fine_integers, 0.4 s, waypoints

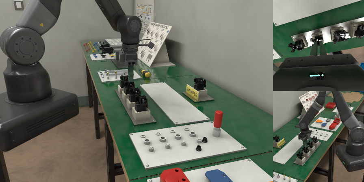R 408 -199 98, 0 0 -100, -78 -63 0, 7. Base. Camera -393 -738 406, 79 50 -35, 54 -84 0
40838,-19875,9758,28376,-13480,53,741,0,0,0

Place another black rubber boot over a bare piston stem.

40804,-19993,9621,28406,-13495,141,566,-12,-8,-2
